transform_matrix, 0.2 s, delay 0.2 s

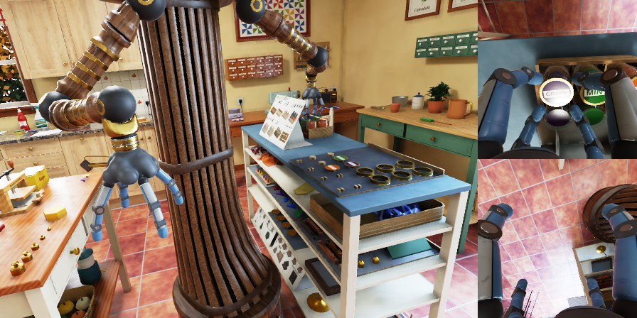R 375 -506 155, 0 0 -100, 0 100 0, 195, tips 0 -110 179, 109 0 179, 0 109 179, -109 0 179. L -79 943 122, 0 0 -100, 97 23 0, 77, tips 0 48 179, 48 0 178, 0 -48 178, -48 0 179. Base. Camera 1030 -733 505, -71 62 -33, 68 73 -9
right matrix: -1.000 0.000 -0.002 0.375 0.000 1.000 0.000 -0.506 0.002 0.000 -1.000 0.155; gripper: 0.195; thumb: 0.000 -0.110 0.179; index: 0.109 0.000 0.179; middle: 0.000 0.109 0.179; ring: -0.109 0.000 0.179
left matrix: -0.230 0.973 -0.001 -0.079 0.973 0.230 -0.004 0.943 -0.003 -0.002 -1.000 0.122; gripper: 0.077; thumb: 0.000 0.048 0.179; index: 0.048 0.000 0.178; middle: 0.000 -0.048 0.178; ring: -0.048 0.000 0.179
base: 0.000 0.000 0.000

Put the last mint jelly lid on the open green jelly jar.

right matrix: -1.000 0.000 -0.002 0.375 0.000 1.000 0.001 -0.506 0.002 0.001 -1.000 0.155
left matrix: -0.231 0.973 0.000 -0.030 0.973 0.231 0.000 0.906 0.000 0.001 -1.000 0.148; gripper: 0.076; ring: -0.048 0.000 0.178
